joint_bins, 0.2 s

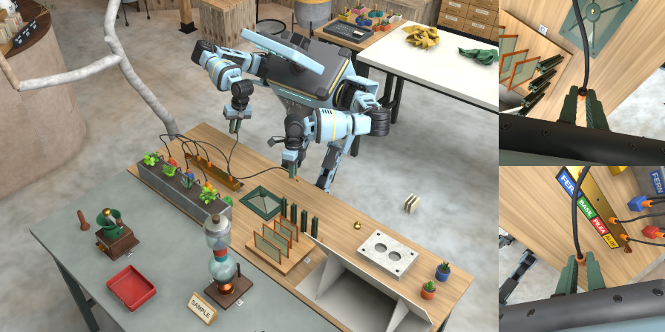R joints 154 25 -104 107 -74 89 21, 480 -110 190, 17 -16 -97, 82 -53 23, 14. L joints 148 42 -105 96 -80 91 -26, 560 250 185, 13 8 -99, -96 -22 -15, 14. Torso joints 330. Base. Camera 1712 1013 1445, -57 -49 -66, -62 79 -5

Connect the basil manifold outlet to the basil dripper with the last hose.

121 142 142 134 112 121 145 0 123 118 137 113 136 112 137 0 128 128 128 128
